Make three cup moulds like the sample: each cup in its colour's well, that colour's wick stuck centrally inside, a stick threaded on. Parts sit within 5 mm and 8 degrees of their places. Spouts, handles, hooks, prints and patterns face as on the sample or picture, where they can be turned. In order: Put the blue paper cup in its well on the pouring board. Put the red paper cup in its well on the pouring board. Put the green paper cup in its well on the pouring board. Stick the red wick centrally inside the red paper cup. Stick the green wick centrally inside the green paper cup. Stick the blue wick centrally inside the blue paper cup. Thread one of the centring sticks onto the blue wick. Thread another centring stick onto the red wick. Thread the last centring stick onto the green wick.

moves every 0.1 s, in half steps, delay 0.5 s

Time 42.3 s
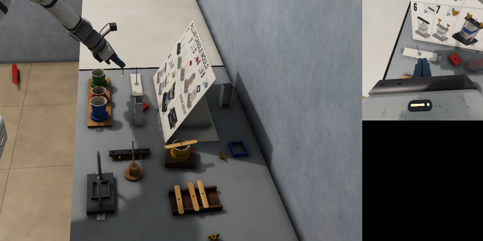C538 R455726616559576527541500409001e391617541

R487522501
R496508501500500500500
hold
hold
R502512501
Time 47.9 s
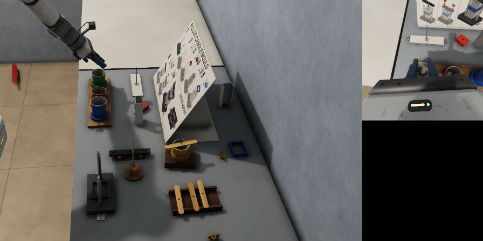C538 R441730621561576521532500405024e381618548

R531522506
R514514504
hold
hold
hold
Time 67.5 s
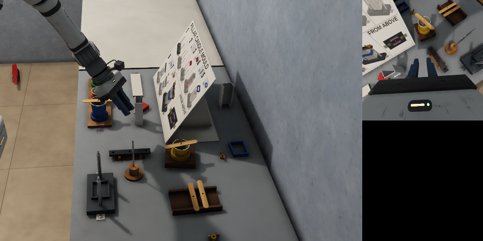C538 R474724537558578478464500407020e399601515

R562518430498538499500
R561518429498538499500
R561516429498538499500
R559518429499538498500
R559520429501538498500
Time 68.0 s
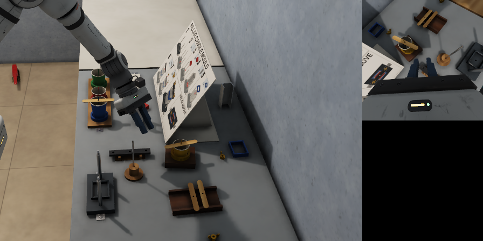C538 R490728519547578459435500424020e412608512

R559520429500538500500
R561522427498538499500
R559526427498536499500
R557532426498530499500
R552538429499522498500
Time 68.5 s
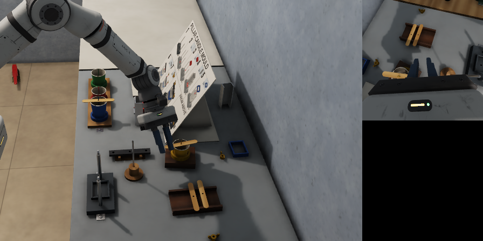C538 R506733501531577445413499450020e426620507

R540540444499512498500
R524538465
R510524484500500500500
hold
hold
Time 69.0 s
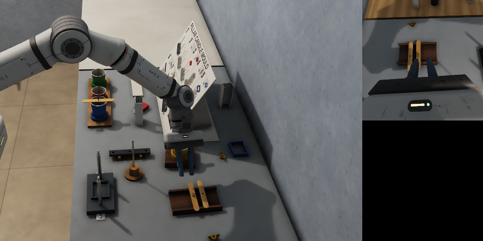C538 R521740482513577437402499479020e440638499

hold
R500502500
R499508498
R499516496
R499518496
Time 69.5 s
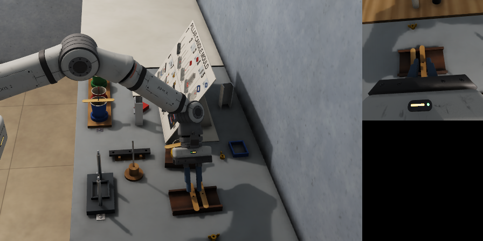C538 R526747476511577437402499482020e445648495

R501518496
R502514494
R500514494
hold
R500504500
hold
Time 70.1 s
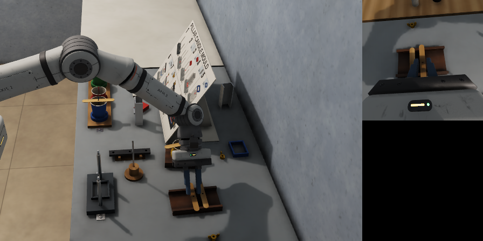C538 R525750475511577437402499482020e446649495

R500500500500500500480
hold
hold
hold
hold
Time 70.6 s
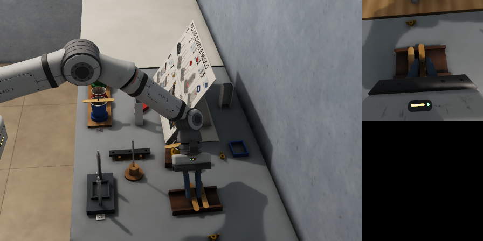C538 R526753474511577437402499482020e447651494

hold
R497482503
R495466509
R483448531500498500500
R471444554500494500500
R459444576500484500500
R450452586500476500500
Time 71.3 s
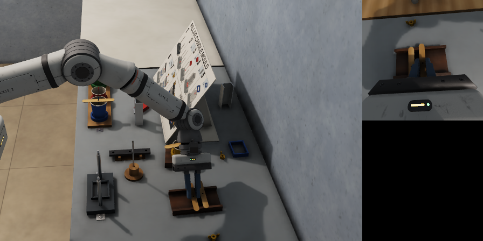C538 R526753474511577437402499482015e447651494

R442460590500468500500
R440466592500464500500
R438472591500462500500
R436476590502462501500
R434478590501462502500
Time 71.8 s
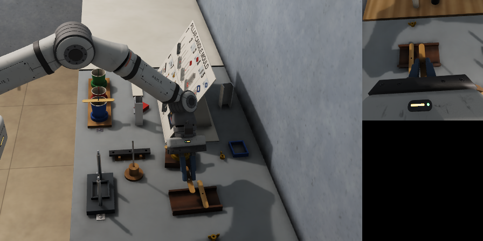C538 R520741484514577438403499477015e441639499

R432480589499462502500
R432484591500462500500
R432486591500462500500
R430486591502462501500
R430486591502462501500
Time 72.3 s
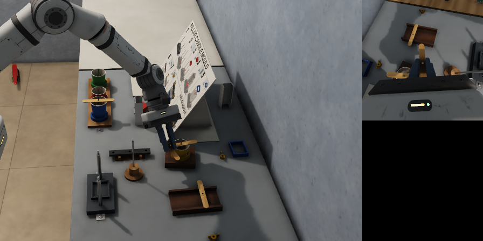C538 R505733507533577445415500448015e426622509

R430488591500460500500
R429492593500460500500
R429494593500460500500
R427496592502460501500
R427496592502460501500
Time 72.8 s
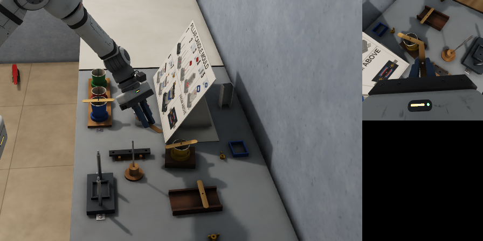C538 R487728531550577459437500422015e411611518

R427500594499462502500
R429504595499462502500
R429508595500460500500
R429514593502462501500
R429520593502466501500
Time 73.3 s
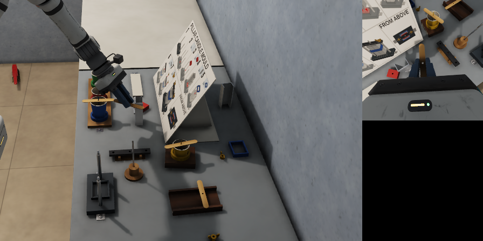C538 R469726554561577479468500405015e397606524

R437530587500476500500
R445538574500484500500
R464540550502492501500
R480534528502496501500
R491522510
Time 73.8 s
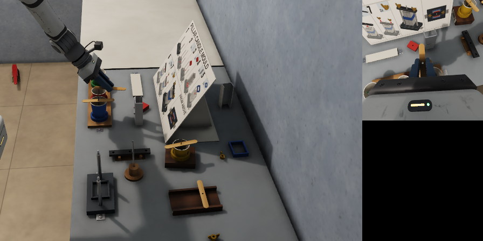C538 R450728578564577501502500400015e387605531

hold
R500500500
hold
hold
hold
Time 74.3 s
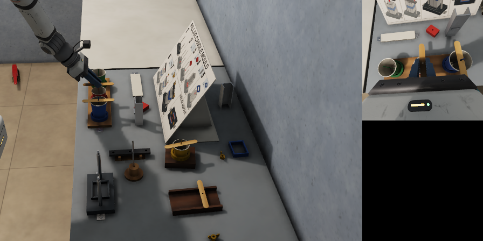C538 R438736594563577510515500401015e382612542

hold
R504502501
R504506501
R502508501
R500510500
R500510500
R500510500
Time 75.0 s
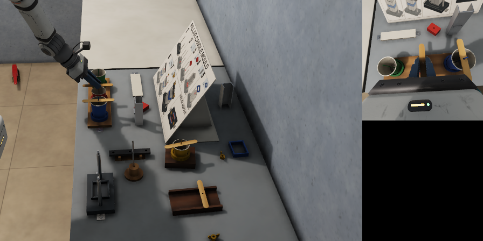C538 R438737594563577510515500401015e382613542

R500510500
R500510500
R500512500
R500510500
R500510500
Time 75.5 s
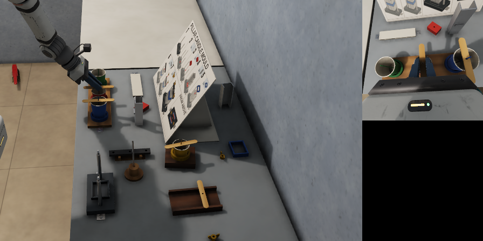C538 R438740594563577510515500401015e383614544

R500508500
hold
hold
R500500500
hold
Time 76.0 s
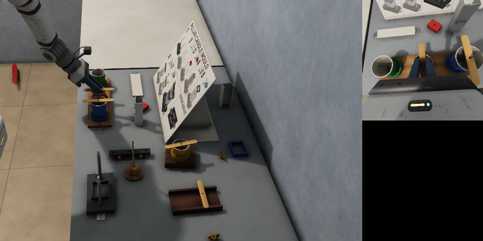C538 R438743594563577510515500401015e383616545

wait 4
R498500499500500500510
R498500499500500500506
hold
hold
R502492501
R502476499
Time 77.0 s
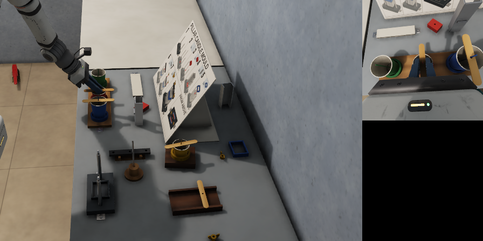C538 R438743594563577510515500401015e384617545

R510458486500500500511
R524446463500504500500
R543444439500510500500
R558452423500520500500
R567464413500528500500
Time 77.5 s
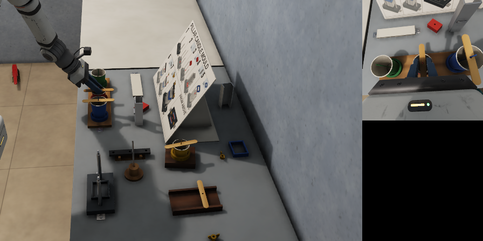C538 R438742595563577510515500401021e383617545

R571476407500536500500
R571484407498538499500
R573490408498540499500
R573494408500540500500
R573498406500540500500
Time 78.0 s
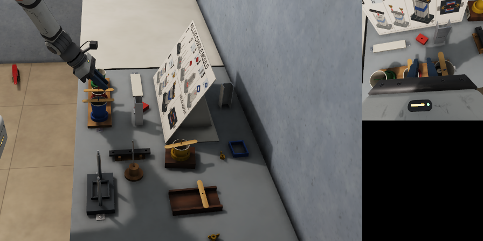C538 R448730582564577504505501400023e385607535

R573502406498540499500
R573504408498540499500
R575506408498540499500
R573506408501540498500
R572508410501540498500
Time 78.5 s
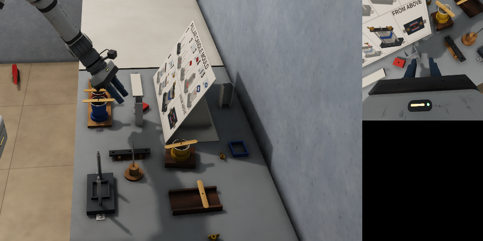C538 R467727558561577483472501404032e395606526

R572510412500540500500
R574510410498540499500
R574512410498538499500
R572512412498538499500
R571514414500538500500
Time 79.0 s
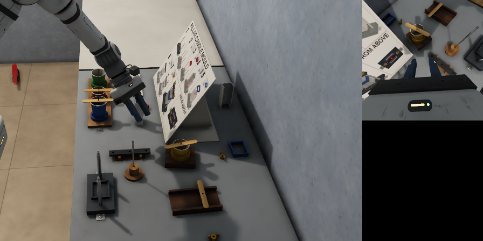C538 R486728534551577462440500420032e408610520

R573516414501540498500
R572518416501540498500
R572520416498536499500
R572524418498534499500
R569530421500528500500
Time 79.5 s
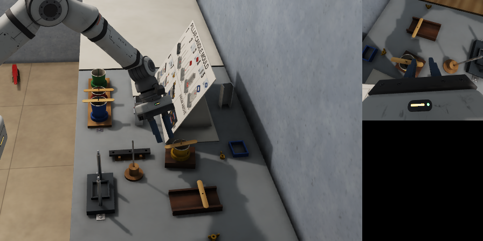C538 R505731512535577446416499445032e423620512

R563538428501520498500
R551540441499512498500
R531540461
R516530479
hold
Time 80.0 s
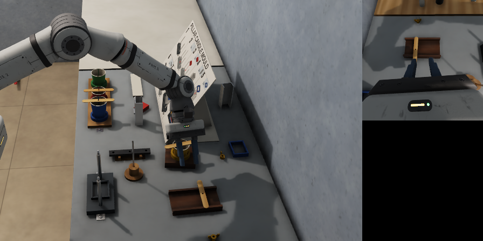C538 R523737490515577438403499476032e439638503

R501502498
R498498499500500500500
hold
R500502500
R499512498
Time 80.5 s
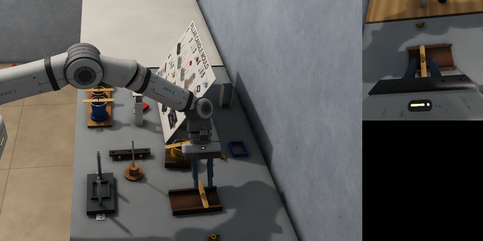C538 R533746479511576436401500483032e447655497

R499520496
R500522494
R500518494500500500493
R500516494
R501512496
hold
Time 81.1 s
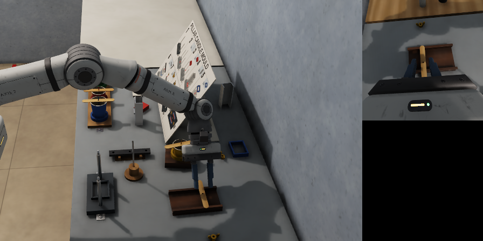C538 R533747479511576436401500483032e447656496

hold
R500500500500500500475
hold
hold
hold
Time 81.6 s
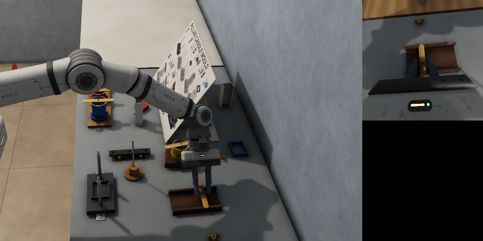C538 R533752478511576436401500483025e448659496

R498500499
hold
hold
hold
R500484500
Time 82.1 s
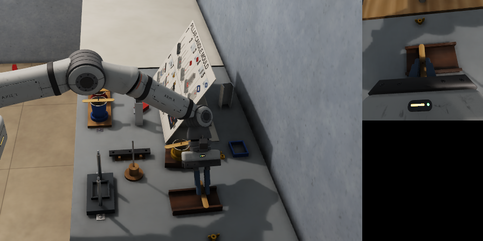C538 R533752478511576436401500483015e448660496

R497468505
R481448524500498500500
R465438544500494500500
R451438566500488500500
R442446577500484500500
R436456584499476502500
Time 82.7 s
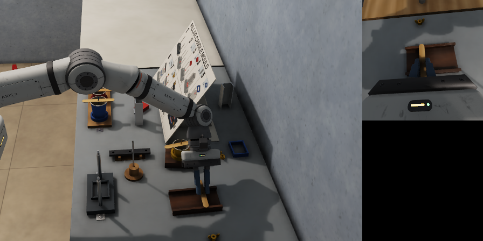C538 R533750478511576436401500483015e448659496

R435464588501470502500
R432472589502468501500
R432476589500468500500
R434480592500466500500
R434482592500466500500
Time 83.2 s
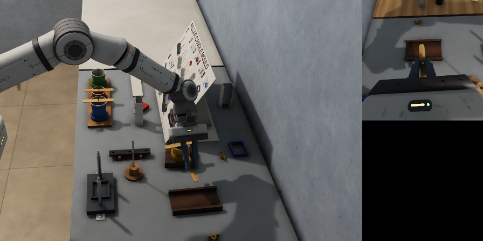C538 R522737492517576438404500474015e441641502

R432486591500466500500
R431486593499468502500
R433488594501468502500
R433490594502466501500
R431490593500466500500
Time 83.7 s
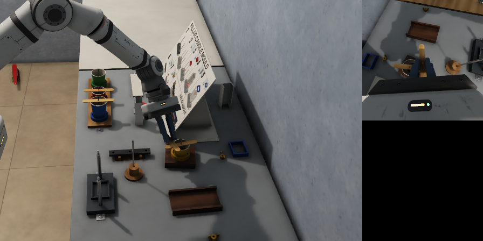C538 R505730515535576445415500447015e426623512

R431492595500466500500
R433492596500466500500
R433494596499466502500
R435494596499466502500
R434496598502466501500
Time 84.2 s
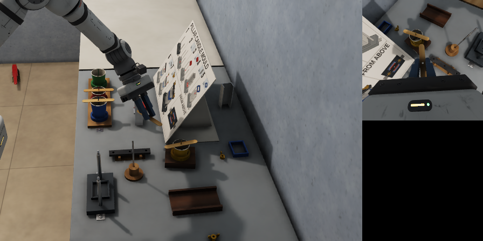C538 R487727538549576458435500424015e412614521

R434498598502466501500
R432498598500464500500
R434500598500464500500
R435500601500466500500
R435502601502466501500
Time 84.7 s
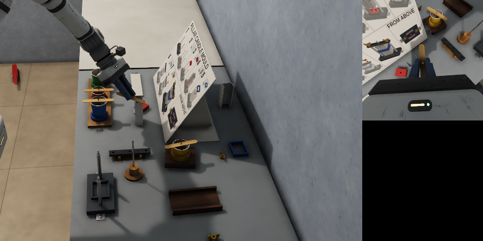C538 R470725563559576474461499408015e398610529

R437506603502466501500
R437510603500468500500
R439514602500472500500
R445520595500480500500
R452526584501488502500
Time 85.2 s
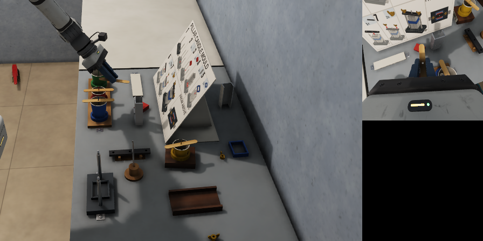C538 R453725588564576493490499401015e387610536

R467530561501494502500
R480528536
R492518512
hold
hold
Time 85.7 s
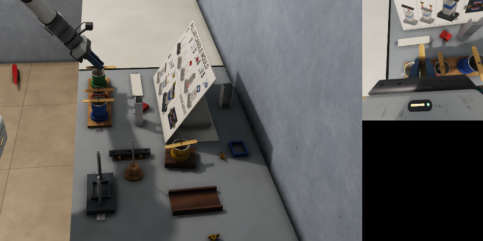C538 R437728614564576508513499401015e379615546

hold
hold
R502500501
R504502501
R504506501
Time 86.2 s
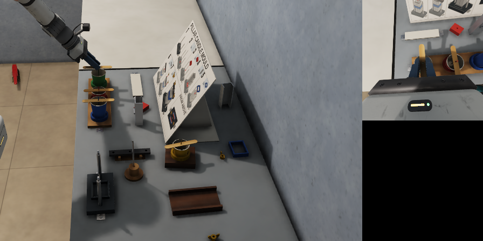C538 R433733620563577510515500401015e377621552

R502510499
R501510498
R498510499
R498510499
R500510500
R500510500
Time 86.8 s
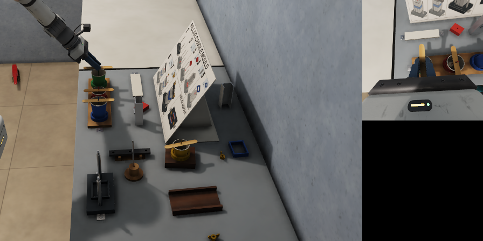C538 R434734620563577510515500401015e378622552

R500510500
R500510500
R500510500
hold
hold
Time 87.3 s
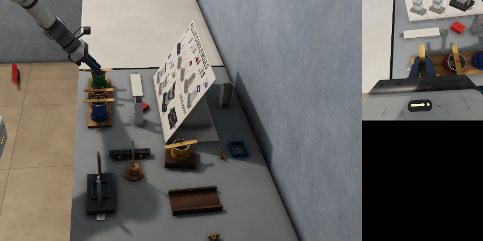C538 R434737620563577510515500401015e378623553

hold
R500500500500500500510
R500500500500500500506
hold
hold
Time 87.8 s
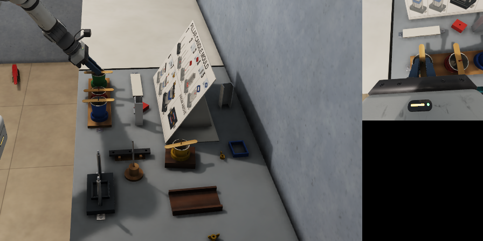C538 R434739620563577510515500401015e378625554

hold
hold
R500498500
R500486500
R498470499
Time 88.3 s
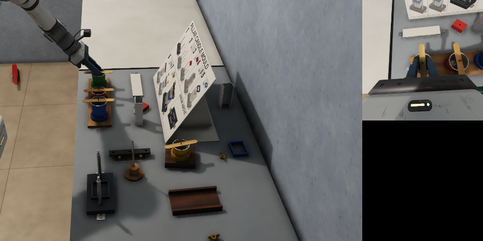C538 R434739620563577510515500401021e378625554

R490448497
R480432497
R462422494
R448422492
R440428492
R442440491
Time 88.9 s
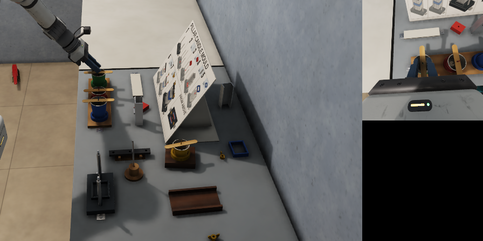C538 R434735620563577510515500401021e378623553

R455458492
R468474496
R484488498
hold
hold
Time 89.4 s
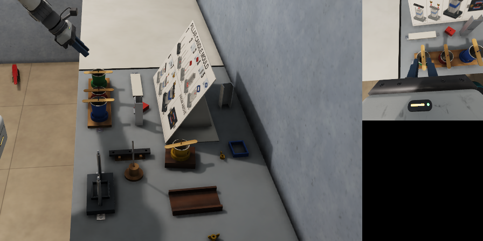C538 R422716619563577510515500401021e371611545

hold
hold
hold
hold
hold
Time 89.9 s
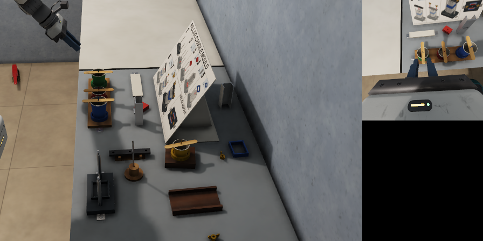C538 R417712618563577510515500401021e366607541

hold
hold
hold
hold
hold
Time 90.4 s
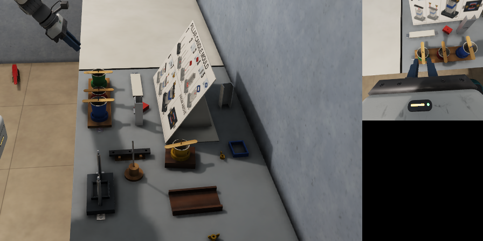C538 R417712618563577510515500401021e366607541

hold
hold
hold
hold
hold
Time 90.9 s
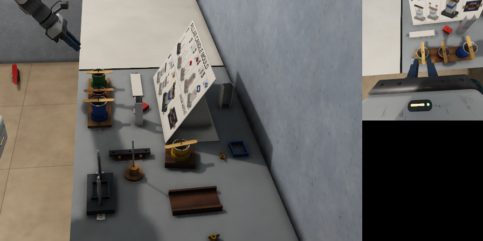C538 R417712618563577510515500401021e366607541

done
